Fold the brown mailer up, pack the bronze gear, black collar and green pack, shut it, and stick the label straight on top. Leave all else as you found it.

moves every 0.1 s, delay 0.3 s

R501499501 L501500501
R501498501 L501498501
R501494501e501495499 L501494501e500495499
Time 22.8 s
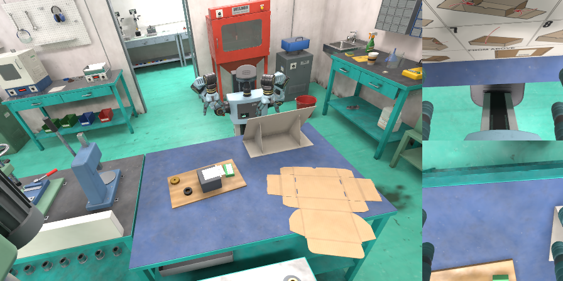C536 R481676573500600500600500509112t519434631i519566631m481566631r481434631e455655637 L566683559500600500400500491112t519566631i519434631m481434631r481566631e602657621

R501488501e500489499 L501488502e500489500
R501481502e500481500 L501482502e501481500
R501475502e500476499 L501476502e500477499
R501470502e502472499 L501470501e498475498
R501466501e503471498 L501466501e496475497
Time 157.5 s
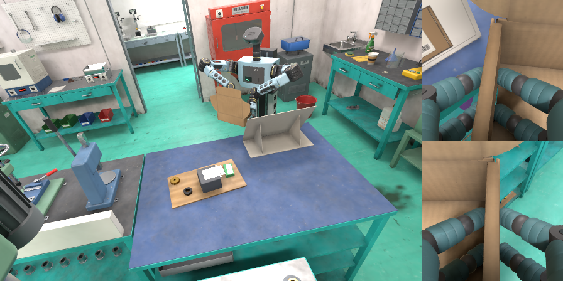C536 R489714627458568440419501559004t519491628i519510628m481510628r481491628e468639707 L535714593461563433414501551004t519509627i519489629m481487629r481507627e618639603

B562454522
B561455522
B560455522
B558456521
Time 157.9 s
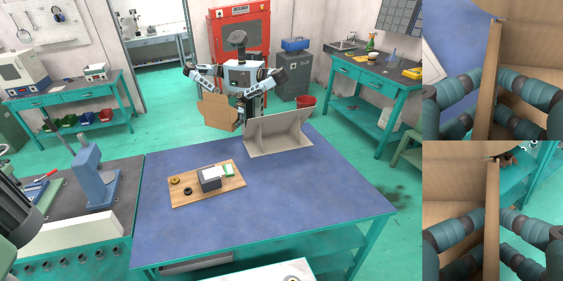C536 R464714612462568438415501553004t519491628i519510628m481510628r481491628e437639690 L511714581466563430411501545004t519509627i519489629m481487629r481507627e594639596

B557457521
B556458520
B555459520
Ri499477488m499475485r499523486 B553460519
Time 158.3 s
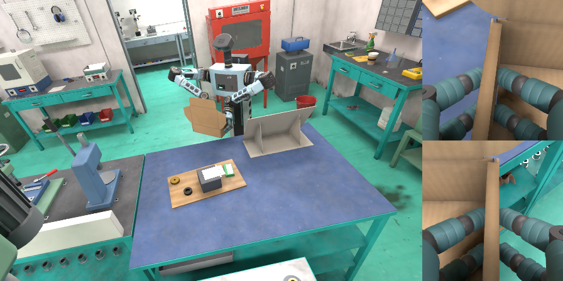C536 R441714596465568436412501548004t519491628i519510628m481510628r481491628e410639672 L491714567470563428408501539004t519509627i519489629m481487629r481507627e572639588

B551461518
B548462518
B546464517
B545466516
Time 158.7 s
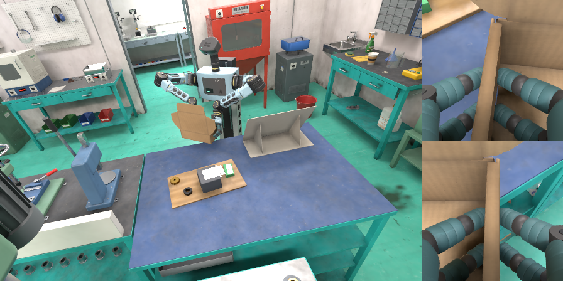C536 R422714580469568434410501543004t519491628i519510629m481510629r481491628e385639654 L473714554474563427406501534004t519509627i519489629m481487629r481507627e552639579

B543468515
B541469515
B538471514
B536473513
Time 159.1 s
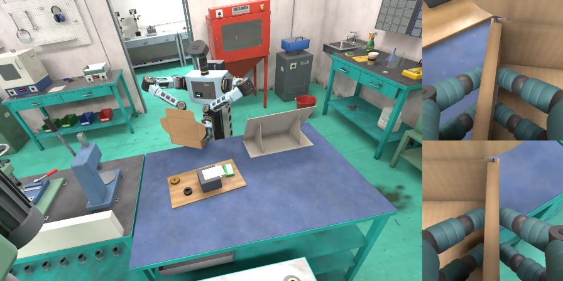C536 R405714566472568432408501538004t519491628i519510629m481510629r481491628e365639637 L457714543478563425404501529004t519509627i519489629m481487629r481507627e535639571

B533475512
B531476511
B528478510
B525480509
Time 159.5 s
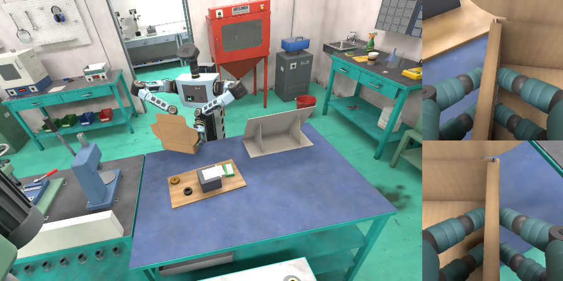C536 R393714553475568431406501535004t519491628i519510629m481510629r481491628e349639623 L446714532481563425403501525004t519509627i519489629m481487629r481507627e522639564

B522483509
B520485508
B517487506
B515489505
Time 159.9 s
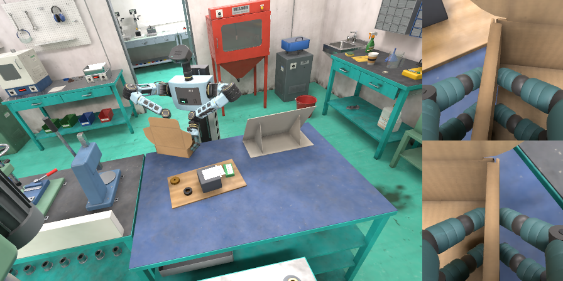C536 R384714544477568431405501532004t519491628i519510629m481510629r481491628e338639612 L437714524483563424403501523004t519509627i519489629m481487629r481507627e512639558

B512491504
B509493503
B505495502
Lt499490496i500522488
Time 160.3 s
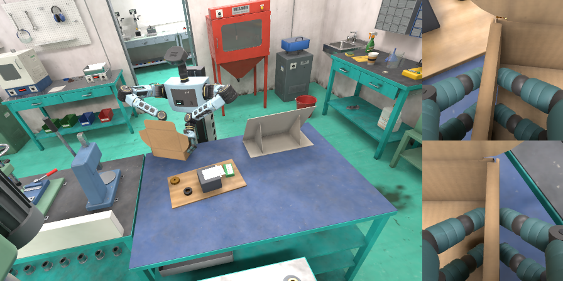C536 R379714538478568430405501530004t519491628i519510629m481510629r481491628e331639604 L433714520484563424402501521004t519509627i519489629m481487629r481507627e506639554

hold
hold
hold
Rt500511495i499477487m499475484r499523486
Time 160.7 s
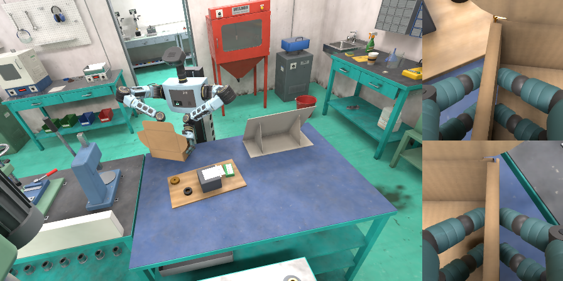C536 R377714536479568430405501530004t519491628i519510629m481510629r481491628e328639602 L431714518485563424402501520004t518509627i519489629m481487629r481507627e504639553

hold
hold
hold
R499508500 L500508500
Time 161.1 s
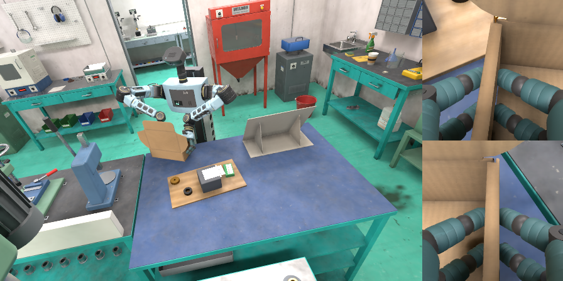C536 R377714536479568430405501530004t519491628i519510629m481510628r481491628e328639602 L431714518485563424402501520004t518509627i519489629m481487629r481507627e504639553

R498518498500499500500 L499518499500499500500
R498526497 L498526499
R498528497 L498528499
R499524499 L499524500
R499519500499499500500 L499519501
